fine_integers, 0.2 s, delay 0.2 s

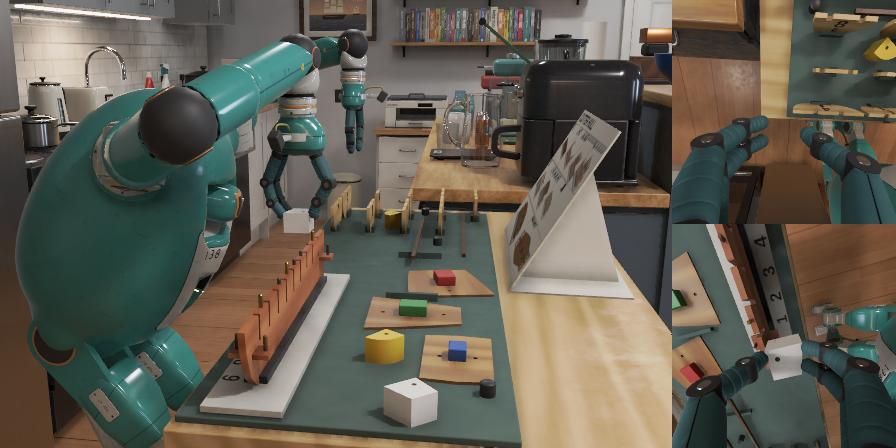R 353 -214 140, 0 0 -100, -98 19 0, 34, tips 0 -26 145, 12 26 147, -12 26 147. L 342 406 164, 0 -1 -100, 2 -100 1, 34, tips 0 26 145, 12 -25 147, -12 -25 147. Base. Camera 618 -1336 384, -17 96 -23, 98 18 0
35319,-21398,14031,20000,-24218,52,3446,0,-2573,14486,1151,2595,14658,-1151,2571,14661,34167,40618,16424,31333,253,-3,3386,0,2626,14545,1151,-2470,14693,-1152,-2470,14693,0,0,0

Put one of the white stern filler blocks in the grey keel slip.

35779,-21462,13304,20086,-24112,-77,1952,0,-1781,14290,1152,1956,14530,-1152,1940,14533,34191,40592,16441,31335,252,-5,3403,0,2671,14610,1152,-2506,14701,-1152,-2507,14701,-7,-18,0
